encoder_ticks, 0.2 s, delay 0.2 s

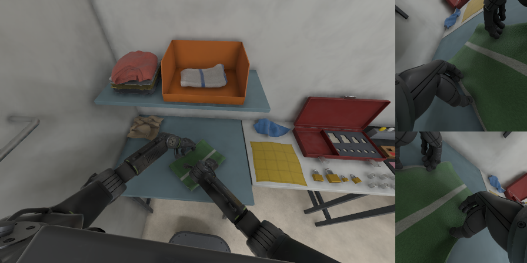R joints 13 -1 -48 81 -27 -79 76, 455 -2 800, 1 0 -100, 91 -42 0, 46, tips 13 10 104, 18 69 105, 4 69 105, -11 69 102, -23 70 92. L joints 31 22 -45 66 55 -44 -31, 551 114 797, 1 0 -100, -66 75 0, 46, tips 12 -10 104, 18 -68 105, 3 -69 105, -11 -68 102, -24 -70 92. Torso joints 838. Base. Head 7 50. Camera 129 11 1503, 63 8 -77, 12 -99 0
2196,2037,1504,2967,1741,1145,2910,46,13,10,104,18,69,105,4,69,105,-11,69,102,-23,70,92,2395,2300,1536,2800,2678,1544,1691,46,12,-10,104,18,-68,105,3,-69,105,-11,-68,102,-24,-70,92,838,0,0,2048,2128,2622

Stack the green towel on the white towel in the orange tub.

2196,2036,1505,2959,1741,1151,2912,41,13,17,104,18,65,105,3,67,105,-11,64,102,-23,65,92,2397,2295,1535,2789,2680,1546,1686,41,13,-17,104,18,-65,105,3,-67,105,-11,-64,102,-24,-65,92,837,0,0,2048,2128,2621
